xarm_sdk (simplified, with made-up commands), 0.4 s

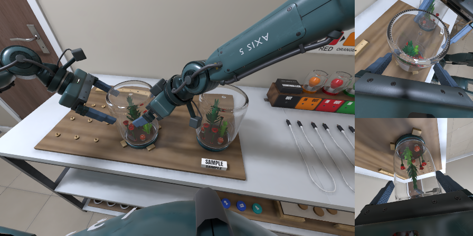R 431 151 996, 23 67 -71, -96 29 -4, 110. L 428 265 998, 27 -65 -71, -94 -34 -5, 110. Base. Head 10 45. Camera 109 14 1295, 70 12 -70, 17 -99 0
right.set_servo_cartesian([431.2, 151.0, 995.5, -176.9, 44.9, -104.8])
right.set_gripper_position(850)
left.set_servo_cartesian([428.4, 265.2, 997.6, -176.0, -44.7, -73.2])
left.set_gripper_position(850)
base.move(0.0, 0.0, 0.0)
head.move(9.6, 44.6)

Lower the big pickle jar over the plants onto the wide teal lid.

right.set_servo_cartesian([431.8, 164.0, 994.3, -177.7, 45.7, -104.9])
left.set_servo_cartesian([428.8, 250.2, 994.3, -177.6, -45.5, -72.9])
base.move(0.0, 0.2, 0.0)
